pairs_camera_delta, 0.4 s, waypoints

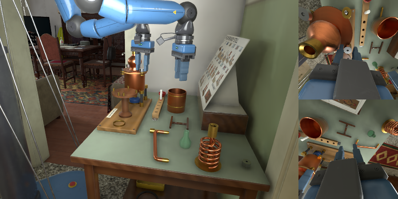R 122 -89 759, -2 94 35, 31 34 -89, 30. L -34 -147 910, -5 92 38, 91 20 -36, 30. Base. Camera 1176, 2 -94 -35

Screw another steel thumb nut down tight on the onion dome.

R: position x=+0 y=+0 z=+0 | L: position x=+0 y=+0 z=+0 rotation rx=-1.1 ry=-24.3 rz=-11.3 grip=+1 | base forward=+0 left=+0 turn_left=+0.0
